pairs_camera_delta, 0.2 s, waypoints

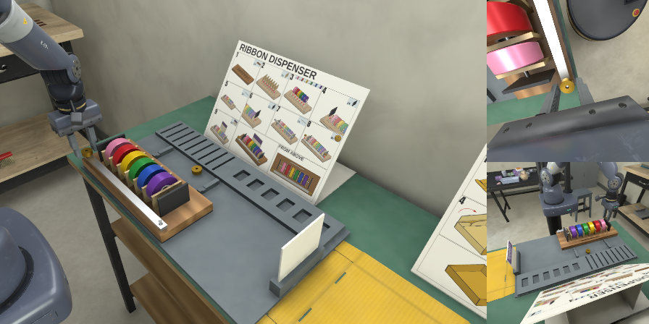R -411 -33 959, -1 79 61, -70 43 -57, 34. Base. Camera 637, 1 -79 -61

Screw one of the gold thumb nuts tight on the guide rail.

position x=+1 y=-1 z=+0 rotation rx=+0.2 ry=-0.1 rz=-0.2 grip=+9 | base forward=+0 left=+0 turn_left=+0.0
